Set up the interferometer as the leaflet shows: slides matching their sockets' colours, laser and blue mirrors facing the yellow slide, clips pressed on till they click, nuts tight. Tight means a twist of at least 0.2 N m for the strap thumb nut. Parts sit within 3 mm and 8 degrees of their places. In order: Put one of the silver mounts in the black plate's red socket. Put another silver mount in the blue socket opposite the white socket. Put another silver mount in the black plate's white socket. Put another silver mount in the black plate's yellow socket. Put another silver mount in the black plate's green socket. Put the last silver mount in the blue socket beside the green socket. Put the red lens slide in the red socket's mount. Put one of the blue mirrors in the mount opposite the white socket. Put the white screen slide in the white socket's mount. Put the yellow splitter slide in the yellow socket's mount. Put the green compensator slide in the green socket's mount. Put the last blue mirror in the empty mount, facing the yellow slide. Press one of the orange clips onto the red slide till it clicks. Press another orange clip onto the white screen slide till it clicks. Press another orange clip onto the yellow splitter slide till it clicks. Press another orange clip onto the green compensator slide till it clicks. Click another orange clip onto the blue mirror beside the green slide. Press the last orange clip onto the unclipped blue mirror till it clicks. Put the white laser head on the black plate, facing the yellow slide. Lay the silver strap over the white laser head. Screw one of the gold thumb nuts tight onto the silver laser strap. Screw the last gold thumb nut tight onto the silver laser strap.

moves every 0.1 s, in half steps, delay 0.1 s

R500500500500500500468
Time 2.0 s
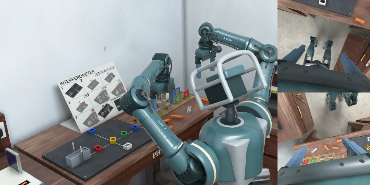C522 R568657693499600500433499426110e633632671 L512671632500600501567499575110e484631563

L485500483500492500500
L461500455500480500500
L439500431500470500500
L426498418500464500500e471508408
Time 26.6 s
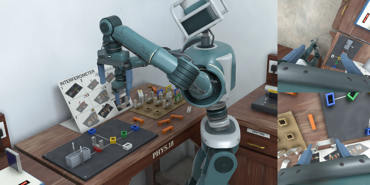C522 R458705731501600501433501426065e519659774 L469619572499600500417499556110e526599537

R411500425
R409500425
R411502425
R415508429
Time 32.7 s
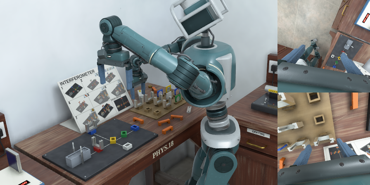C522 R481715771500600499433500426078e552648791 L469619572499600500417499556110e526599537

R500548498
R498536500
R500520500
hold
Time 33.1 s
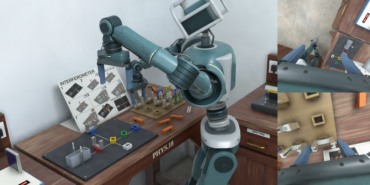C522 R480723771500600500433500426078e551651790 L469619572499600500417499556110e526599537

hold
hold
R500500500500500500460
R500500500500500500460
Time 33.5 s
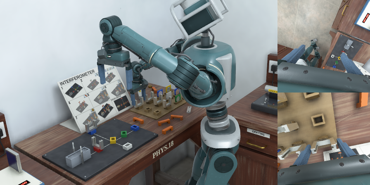C522 R480724771500600500433500426077e551651790 L469619572499600500417499556110e526599537

R500500500500500500460
R500500500500500500490
R500500500500500500490
R500500500500500500490
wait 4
R498466494
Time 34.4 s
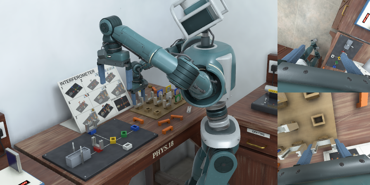C522 R480724771500600500433500426065e551651790 L469619572499600500417499556110e526599537

R497434482
R494416451
R492420423
R490448399
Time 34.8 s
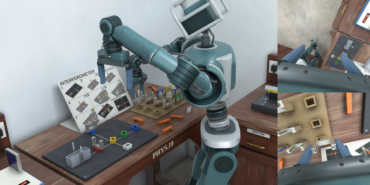C522 R480711764500600500433500426065e551649790 L469619572499600500417499556110e526599537

R490476387
R489494379
R487498377
R489500377
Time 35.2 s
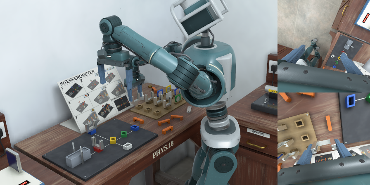C522 R477706739500600501433501426065e538654786 L469619572499600500417499556110e526599537

R489500379
R489500377
R489500377
R489500377
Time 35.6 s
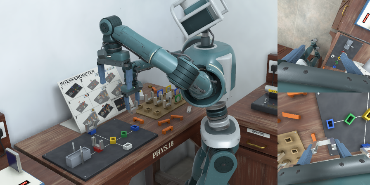C522 R474706712500600501433501426065e520661774 L469619572499600500417499556110e526599537

R487500379
R489500377e429492410
R489500379e435482407
R487502379
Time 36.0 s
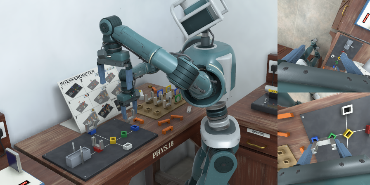C522 R471706685500600501433501426065e503664755 L469619572499600500417499556110e526599537

R489508383
R492522397
R492536417
R494542443
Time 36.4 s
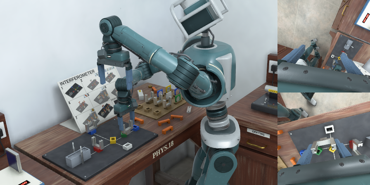C522 R468709661500600501433501426065e493663733 L468619572499600500417499556110e526599537

R497540466
R499524484
hold
R500500500
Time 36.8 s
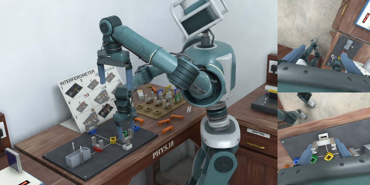C522 R467716655500600501433501426065e492666725 L468619572499600500417499556110e526599537

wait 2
R500504500
R500510500
R500512500
R500510500
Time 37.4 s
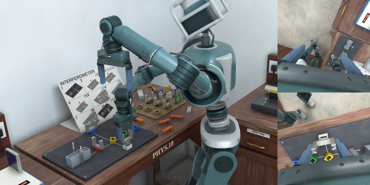C522 R467717655500600501433501426065e492667725 L469619572499600500417499556110e526599537

R500510500
R500510500
R500510500
R500510500
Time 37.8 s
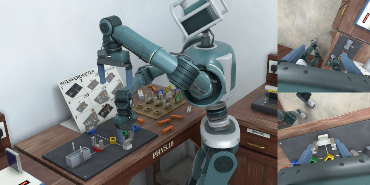C522 R467719655500600501433501426065e493668725 L469619572499600500417499556110e526599537

R500508500
R500508500
R500508500
R500508500
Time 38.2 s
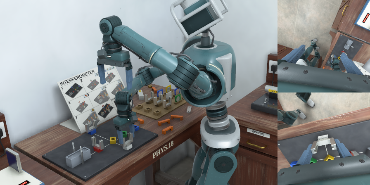C522 R467721655500600501433501426065e493668725 L469619572499600500417499556110e526599537

R500508500
hold
hold
R500502500500500500513
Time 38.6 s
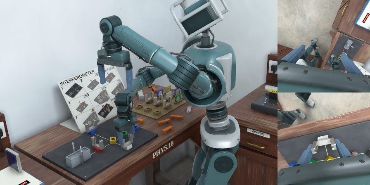C522 R467723655500600501433501426065e493669725 L469619572499600500417499556110e526599537

hold
hold
hold
hold
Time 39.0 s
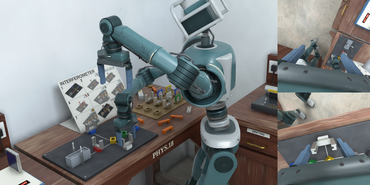C522 R467723655500600501433501426078e493669725 L469619572499600500417499556110e526599537

hold
R502466502
R503434510
R515422537
R531428567e507484569
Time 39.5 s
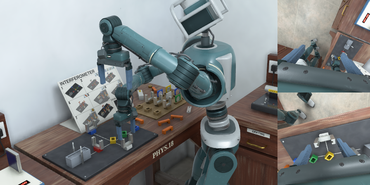C522 R468714656500600501433500426078e492666726 L469619572499600500417499556110e526599537

R543450592e515474593
R550478604e526470608
R552492608
R552500610
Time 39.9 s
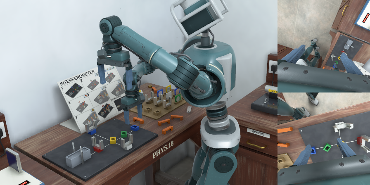C522 R478705676499600501433500426078e496660745 L469619572499600500417499556110e526599537

R552502610
R550502610500500498500
R544502614
R539502615
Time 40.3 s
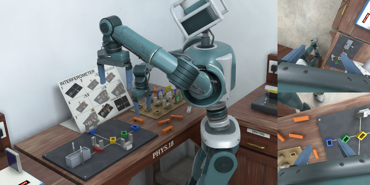C522 R489705700499600500433500426078e511658768 L469619572499600500417499556110e526599537

R533502617
R529502617
R529500617
R531500615
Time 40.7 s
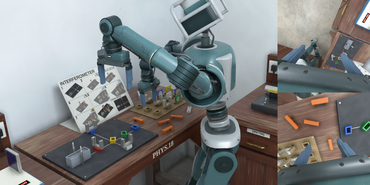C522 R497705725500600500433500426078e536651786 L469619572499600500417499556110e526599537

R538500613
R546502612
R556504605
R563510595
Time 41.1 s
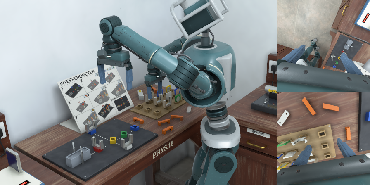C522 R506705749500600500433500426078e564640792 L469619572499600500417499556110e526599537

R563524573
R558538553
R546540534
R533534519
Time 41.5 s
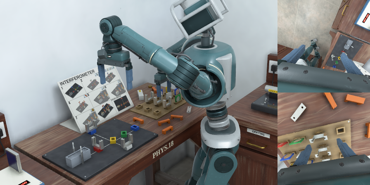C522 R520711764500600500433500426078e583628789 L469619572499600500417499556110e526599537

R517520507
hold
hold
hold
R498524498
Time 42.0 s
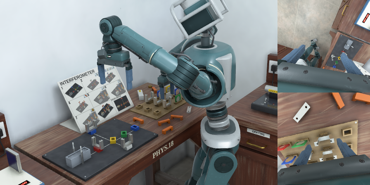C522 R523715765500600500433500426078e586626788 L469619572499600500417499556110e526599537

R498544498
R498546500
R500536500
R500520500
